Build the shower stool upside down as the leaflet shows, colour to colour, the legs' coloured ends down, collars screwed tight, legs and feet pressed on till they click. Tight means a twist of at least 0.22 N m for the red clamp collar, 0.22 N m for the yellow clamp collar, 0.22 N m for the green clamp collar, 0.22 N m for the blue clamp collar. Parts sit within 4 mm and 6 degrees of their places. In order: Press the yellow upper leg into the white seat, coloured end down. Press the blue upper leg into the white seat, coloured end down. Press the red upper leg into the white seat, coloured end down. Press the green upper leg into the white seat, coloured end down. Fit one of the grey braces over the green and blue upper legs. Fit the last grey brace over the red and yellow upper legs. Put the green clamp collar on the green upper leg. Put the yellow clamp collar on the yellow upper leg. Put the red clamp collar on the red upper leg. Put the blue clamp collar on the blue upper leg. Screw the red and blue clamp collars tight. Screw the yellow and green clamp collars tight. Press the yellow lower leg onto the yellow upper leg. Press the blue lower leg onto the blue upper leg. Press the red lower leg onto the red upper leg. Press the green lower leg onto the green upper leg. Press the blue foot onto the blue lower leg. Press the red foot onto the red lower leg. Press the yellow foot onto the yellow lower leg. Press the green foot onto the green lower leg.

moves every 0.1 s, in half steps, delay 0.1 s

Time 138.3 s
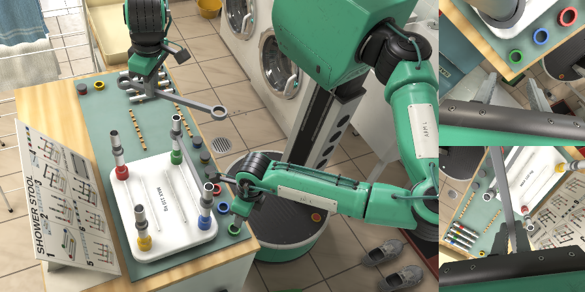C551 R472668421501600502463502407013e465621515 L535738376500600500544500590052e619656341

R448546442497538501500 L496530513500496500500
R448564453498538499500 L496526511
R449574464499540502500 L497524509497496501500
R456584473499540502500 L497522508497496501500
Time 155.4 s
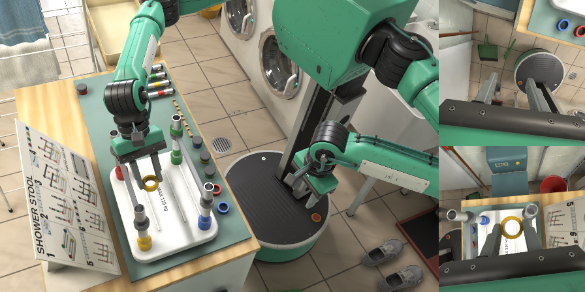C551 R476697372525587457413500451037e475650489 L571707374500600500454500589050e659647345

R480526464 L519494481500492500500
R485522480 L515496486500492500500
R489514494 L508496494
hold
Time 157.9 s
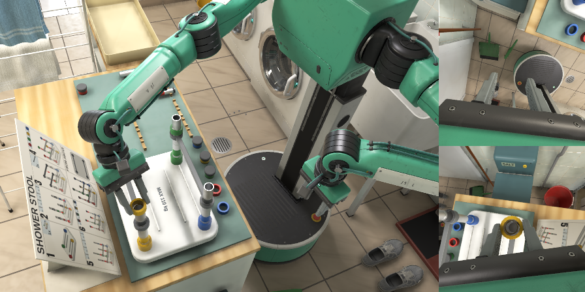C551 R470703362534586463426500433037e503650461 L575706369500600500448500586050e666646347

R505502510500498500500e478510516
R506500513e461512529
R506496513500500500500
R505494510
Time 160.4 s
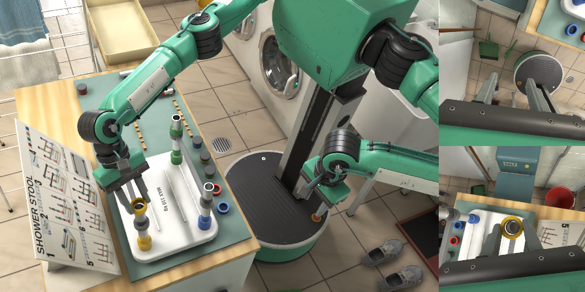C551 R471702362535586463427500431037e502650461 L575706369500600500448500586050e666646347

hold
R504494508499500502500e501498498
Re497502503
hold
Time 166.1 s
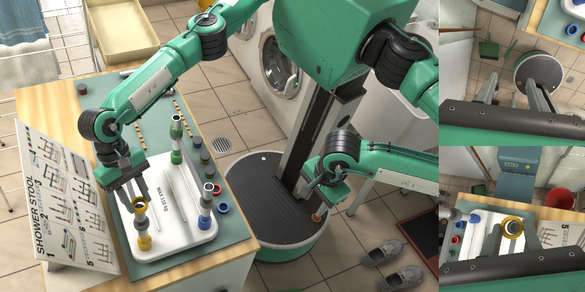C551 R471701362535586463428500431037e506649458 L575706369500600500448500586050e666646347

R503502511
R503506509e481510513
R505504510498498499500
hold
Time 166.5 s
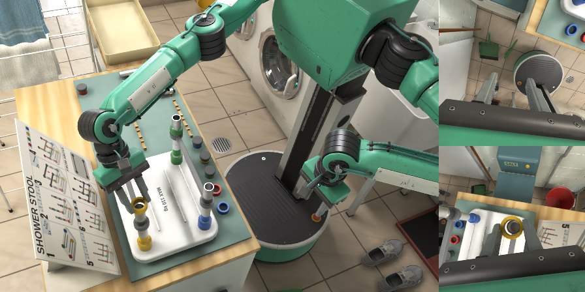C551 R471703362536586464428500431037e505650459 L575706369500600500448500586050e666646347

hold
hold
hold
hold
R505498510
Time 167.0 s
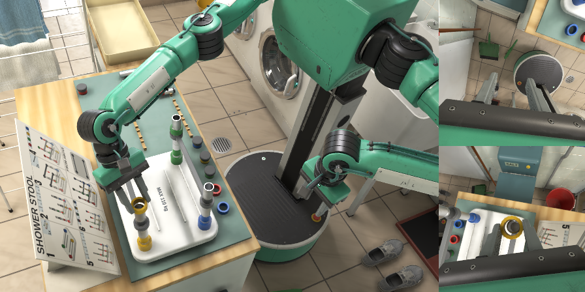C551 R471703362536586463429500430037e504650460 L575706369500600500448500586050e666646347

Re495502503
Re492502506
Re487502508
R505498510e487502506
R505498510500500500500e489504507
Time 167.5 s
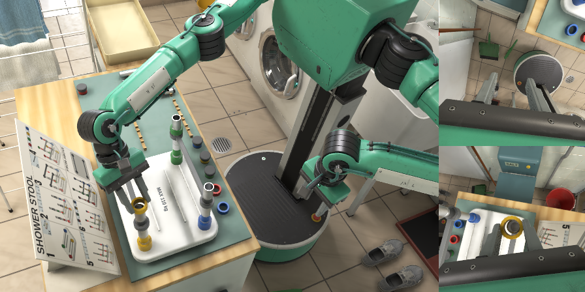C551 R471703362536586463429500430037e505650459 L575706369500600500448500586050e666646347

Re492504504
hold
hold
hold
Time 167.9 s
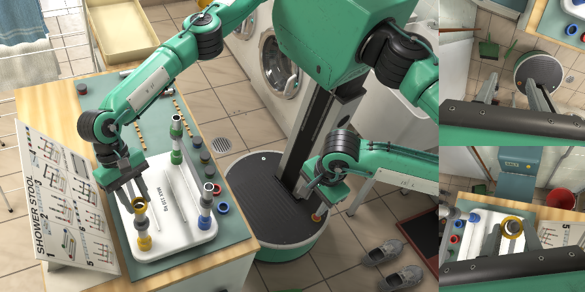C551 R471703363536586464429500430037e504650460 L575706369500600500448500586050e666646347

hold
R508500509e503502499
Re503502499
Re500504500
hold
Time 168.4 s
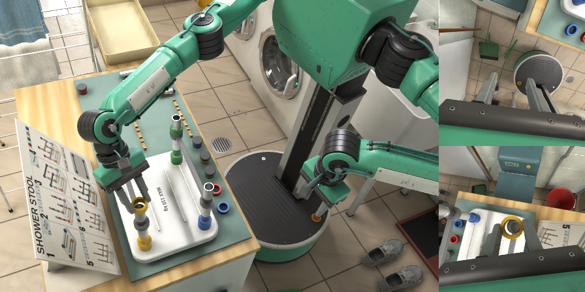C551 R471703363536586463429500430037e504650460 L575706369500600500448500586050e666646347

Re487506508
R506498508e486506510
R506496508500500500500e494504504
R506492508e516496489
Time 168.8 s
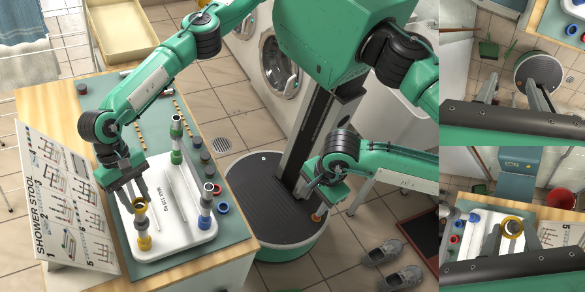C551 R471703363536586464429500430037e503650461 L575706369500600500448500586050e666646347

Re522490484
Re513492492
R504496512e501498496
Re484480509
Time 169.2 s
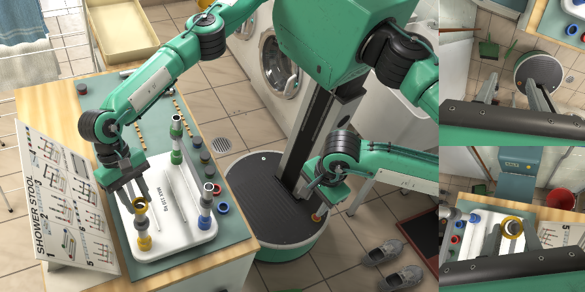C551 R471702362536586464429500430037e505649459 L575706369500600500448500586050e666646347

Re482482511
Re496502501
Re481486513
Re479486512
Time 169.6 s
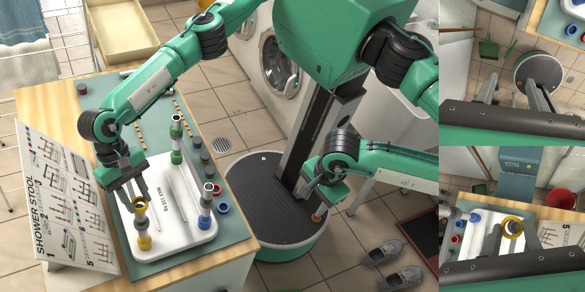C551 R471702363536586464429500430037e506649459 L575706369500600500448500586050e666646347

Re478488514
Re481488513
Re481488513
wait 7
R505498510
hold
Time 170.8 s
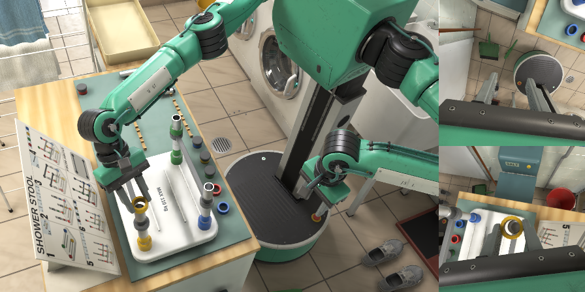C551 R471702363536586464429500430037e506649459 L575706369500600500448500586050e666646347

Re487502506
Re484504509
Re484504509
R505498510
Re485504508
R506498508500500500500e485504508
R506498508e477494513 Le494498498
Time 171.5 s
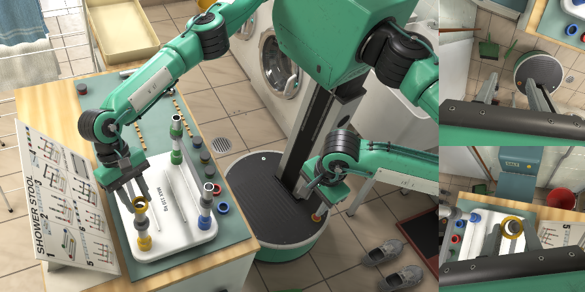C551 R471702363536586464429501430037e507648458 L575706369500600500448500586050e666646347

Re489502507
R505498510e487494506 Le494498498
Re489494507 Le494498498
Re487494508 Le494500498
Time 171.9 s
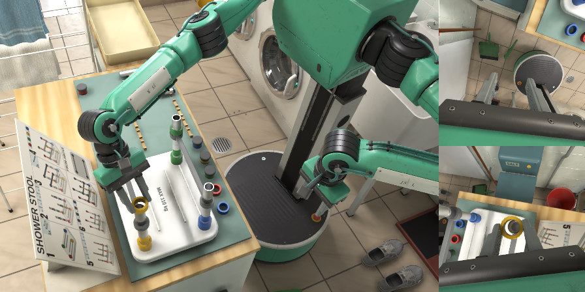C551 R471702363536586464429501430037e505648459 L575706369500600500448500586050e665645347

Re487496508 Le494500498
R504500508e495508503
R504498508e494508504
R504494508e493504502
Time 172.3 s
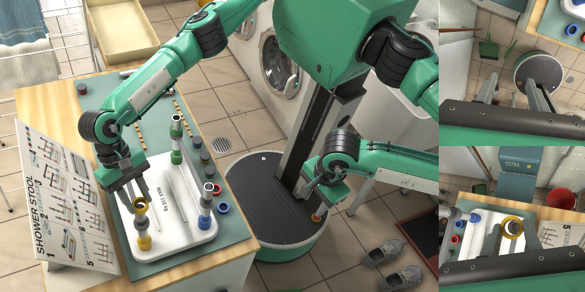C551 R471703362536586464429500430037e505649459 L575706369500600500448500586050e665645347

Re497498501
R505494510e498500499
Re497500501
Re497500501
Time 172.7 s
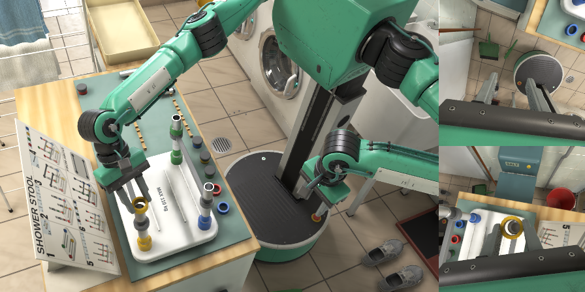C551 R471702362536586464429500430036e504649460 L575706369500600500448500586050e666645347

Re497502503
Re497502503
Re497502503
Re497502501
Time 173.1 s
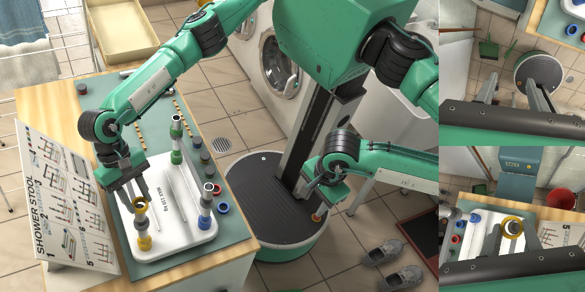C551 R471702362536586464429500430036e504648460 L575706369500600500448500586050e666645347

Re497502501
Re497502503
Re497502503
Re497502503
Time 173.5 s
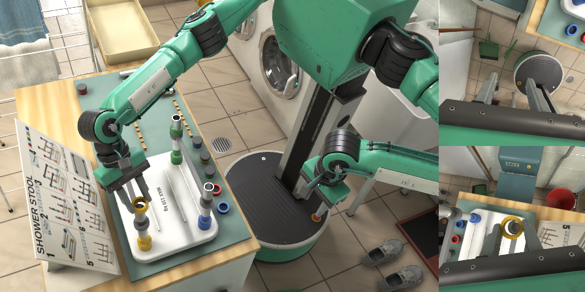C551 R471702362536586464429500430036e504648460 L575706369500600500448500586050e666645347

Re497502503
Re497502503
Re497502503
Re497502503
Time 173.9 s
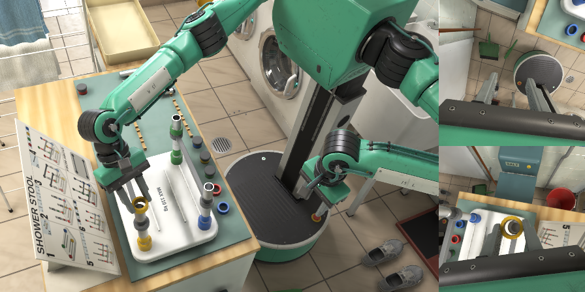C551 R471702362536586464429500430036e504648460 L575706369500600500448500586050e666645347

Re497502503
Re497502501
Re497502501
Re497502503
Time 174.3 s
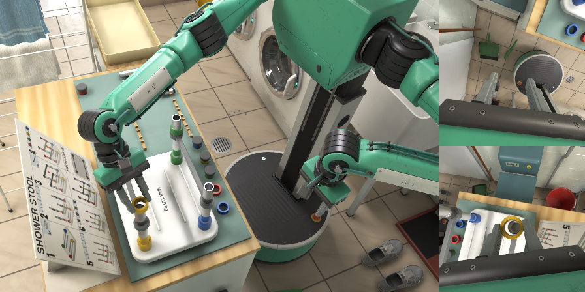C551 R471702362536586464429500430036e504648460 L575706369500600500448500586050e666645347

Re497502503
Re497502503
Re497502503
Re497502503
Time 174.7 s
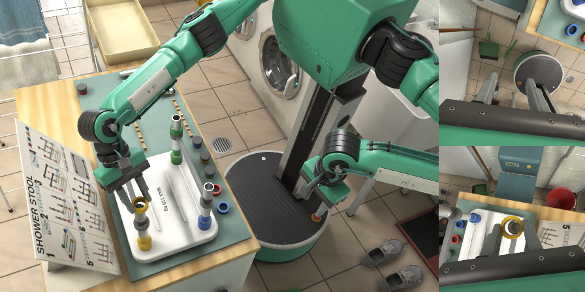C551 R471702362536586464429500430036e504648460 L575706369500600500448500586050e666645347

Re497502503
hold
hold
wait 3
R503498509499500502500e489514507
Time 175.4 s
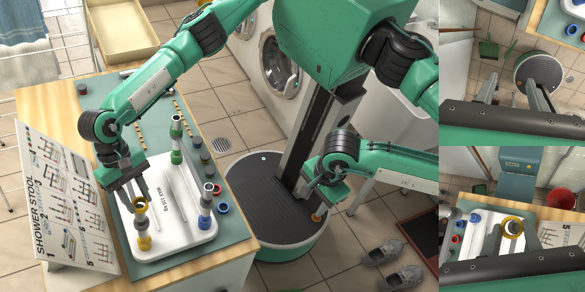C551 R471702362536586464429500430036e504648460 L575706369500600500448500586050e666645347

R501500509e483522513
R501498511e480522515
R501494511498500499500e485512512
R503492509e494504506
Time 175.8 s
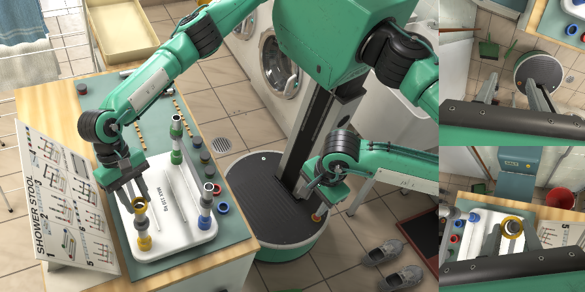C551 R471702362535586464429500430036e501651462 L575706369500600500448500586050e666645347

Re501502503
hold
hold
hold
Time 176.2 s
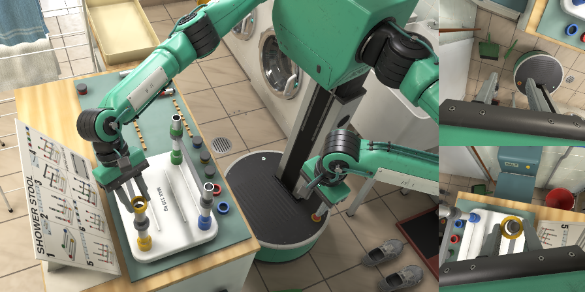C551 R471701362536586463429500430036e500652463 L575706369500600500448500586050e666645347

hold
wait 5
Re511504491
Re511504493
R508498509e510502495
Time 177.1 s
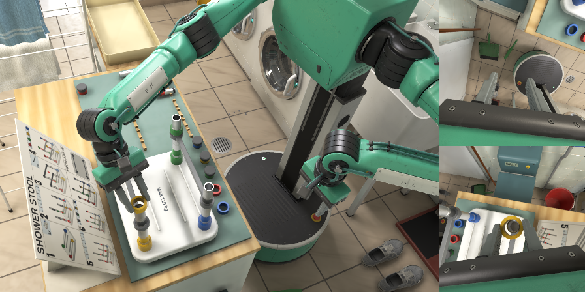C551 R470701362536586463429500430036e500652463 L575706369500600500448500586050e666645347

Re514506490
Re514504490
Re508498494
R505500510e511492493
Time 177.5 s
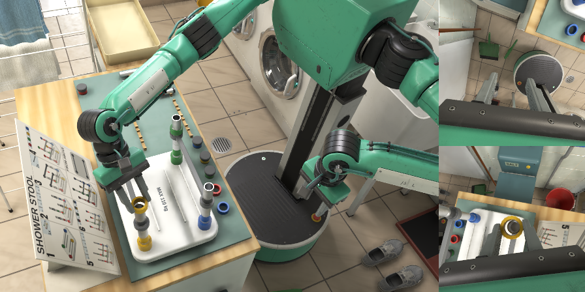C551 R471702362536586463429500430036e501653463 L575706369500600500448500586050e666646347

R506500508e516482489
R508496509e520470484
R506492508
Re508478494
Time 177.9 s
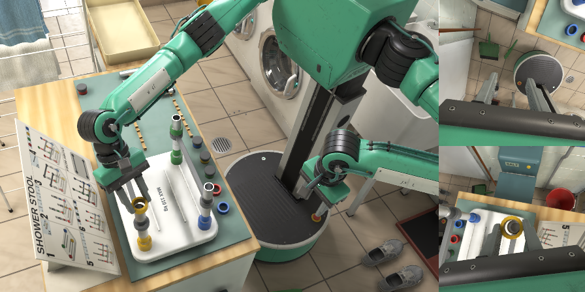C551 R471702362536586463429500430036e503649461 L575706369500600500448500586050e666645347

Re501490496
hold
R505496510
hold
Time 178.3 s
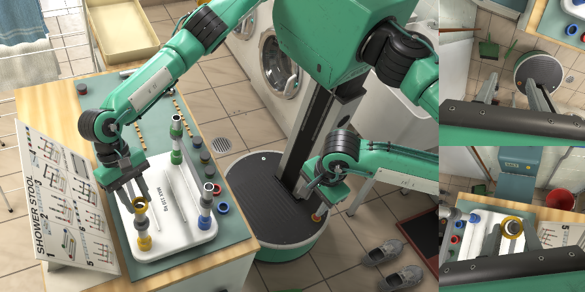C551 R471701362536586463429499430036e504646460 L575706369500600500448500586050e666645347

hold
R496498507502512501500e468576525
R489498509503524499500
R491504514501530498500
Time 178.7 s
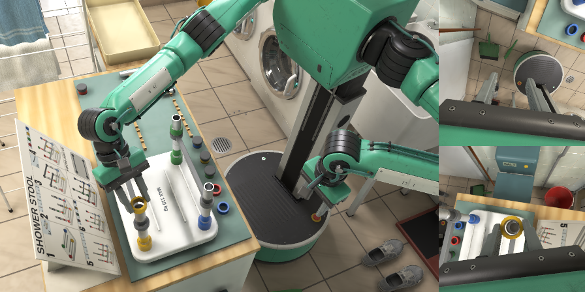C551 R470701362533587463425500434036e503649461 L575706369499600500448500586050e666645347

R496498511498532499500
R504496508498534499500
R505496504498534499500
R503496503500534500500
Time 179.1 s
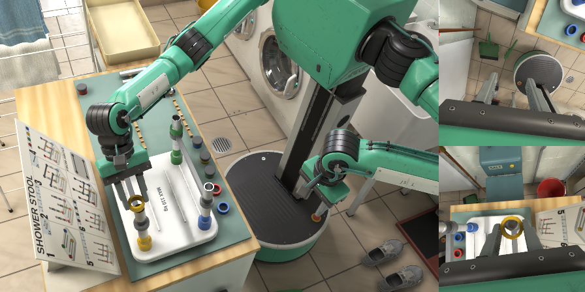C551 R469701363524586455412500453036e496670471 L575706369500600500448500586050e666645347

R499498502500536500500
R499498504498536499500
R499498504498534499500
R501496504500526500500
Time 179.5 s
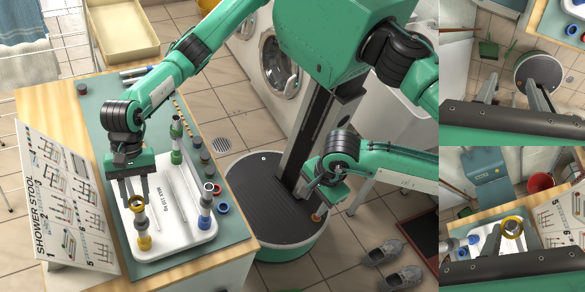C551 R469702363512586450403501477036e495678475 L575706369500600500448500586050e666645347

R501496503500514500500
hold
hold
hold
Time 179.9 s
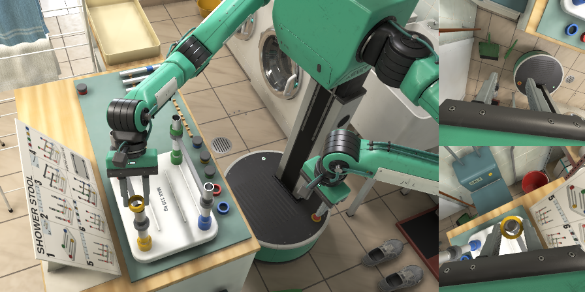C551 R469702363507586450401500486036e495681476 L575706369500600500448500586050e666645347

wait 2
R500496500
hold
R500498500
hold
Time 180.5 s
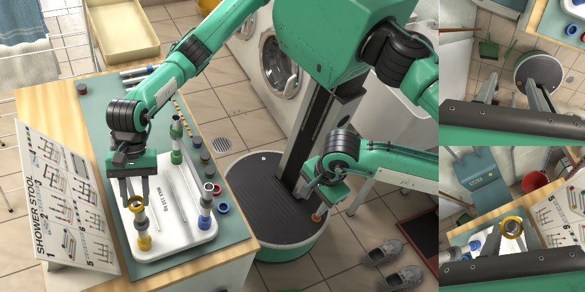C551 R469701363508586450401501486036e495680475 L575706369500600500448500586050e666645347

hold
hold
R508496503
R512498502497500501500
R512500502
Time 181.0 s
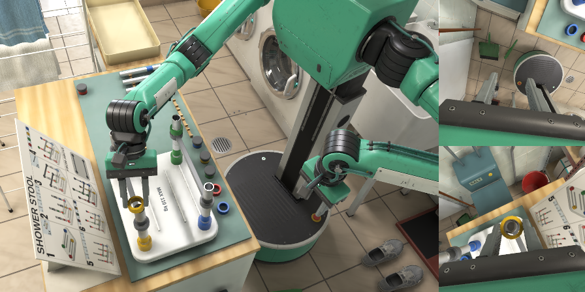C551 R469701362508586450401501486036e496680475 L575706369500600500448500586050e666645347

R505504504500498500500
R501504503500486500500
R501504503500472500500
R501504504500472500500
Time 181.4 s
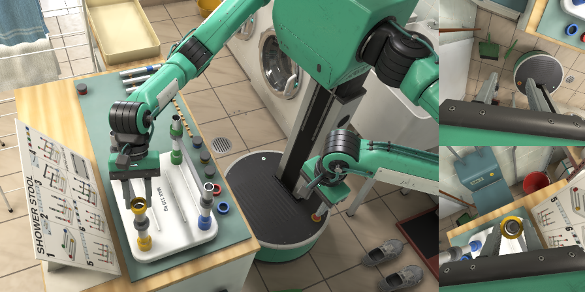C551 R470702362509586449402500482036e496681475 L575706369500600500448500586050e666645347

R503502505500480500500
R503504505500486500500
R503504505500486500500
hold
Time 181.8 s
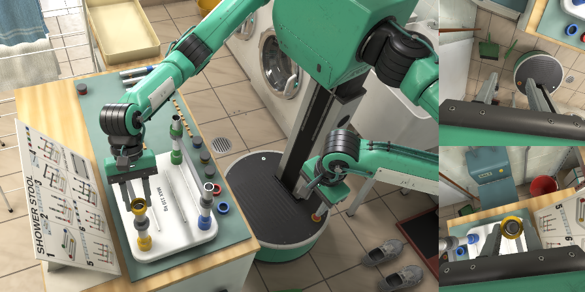C551 R470703362517585451406500467036e496677474 L575706369500600500448500586050e666645347

hold
hold
hold
hold
hold
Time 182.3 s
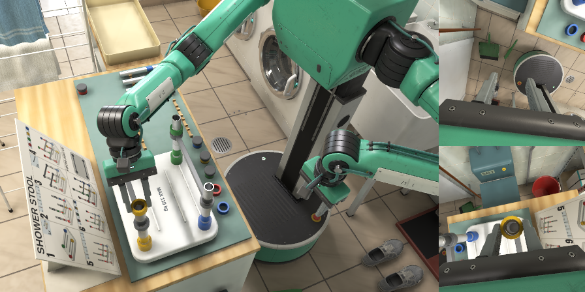C551 R470704362519586452407500463036e496677473 L575706369500600500448500586050e666645347

R501520504
R501542504
R501554504
R501550504
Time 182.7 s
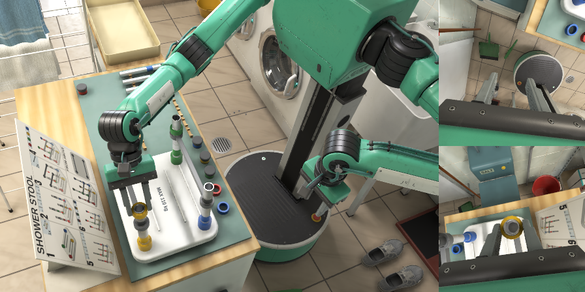C551 R470709362519586452407500463036e496678474 L575706369500600500448500586050e666645347

R501538504
R503524505
R503514505
R501508504
